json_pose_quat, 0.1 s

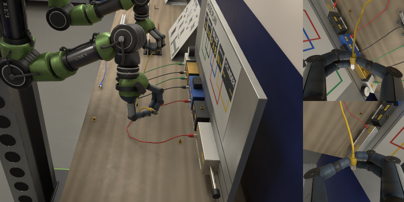R 431 -285 281, 53 12 -84, 60 65 47, 8, tips 0 -14 128, 12 11 130, -12 12 130. L 452 153 263, 52 -37 -77, -55 55 -63, 8, tips 0 13 128, 12 -12 130, -12 -12 130. Base. Camera 403 -996 826, 3 81 -58, 100 0 5
{"right": {"position": [0.431, -0.285, 0.281], "rotation": [0.226, 0.386, 0.879, 0.166], "gripper": 0.008, "thumb": [0.000, -0.014, 0.128], "index": [0.012, 0.011, 0.130], "middle": [-0.012, 0.012, 0.130]}, "left": {"position": [0.452, 0.153, 0.263], "rotation": [0.173, -0.377, 0.863, -0.289], "gripper": 0.008, "thumb": [0.000, 0.013, 0.128], "index": [0.012, -0.012, 0.130], "middle": [-0.012, -0.012, 0.130]}, "base": [0.000, 0.000, 0.000]}

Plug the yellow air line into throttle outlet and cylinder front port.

{"right": {"position": [0.432, -0.339, 0.310], "rotation": [0.234, 0.354, 0.897, 0.124], "gripper": 0.000, "thumb": [0.000, -0.008, 0.125], "index": [0.012, 0.007, 0.128], "middle": [-0.012, 0.007, 0.128]}, "left": {"position": [0.444, 0.079, 0.290], "rotation": [0.158, -0.329, 0.864, -0.348], "gripper": 0.000, "thumb": [0.000, 0.008, 0.125], "index": [0.012, -0.008, 0.128], "middle": [-0.012, -0.008, 0.128]}}
